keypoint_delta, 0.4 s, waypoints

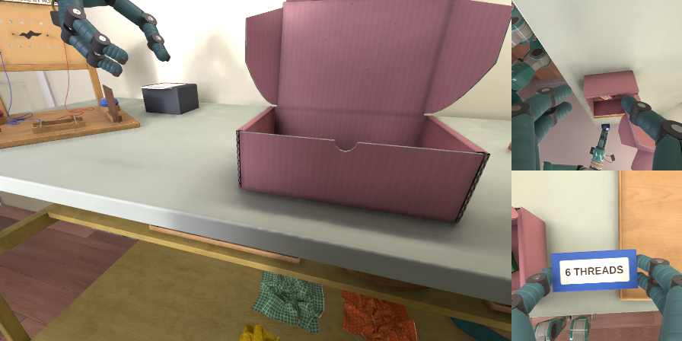R 331 31 209, 12 93 34, 95 -1 -31, 92, tips 0 -57 145, 12 52 147, -12 52 146. L -158 -1 361, 61 77 -20, 42 -10 90, 59, tips 0 39 146, 12 -38 147, -12 -38 147. Base. Head 17 25. Camera 936, 0 43 90, 100 0 0

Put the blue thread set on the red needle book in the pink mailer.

R407504493513500495486501504t500510501i500493500m500492500 L500500500502500504498501496t500500499i500500500m500500500 E499500
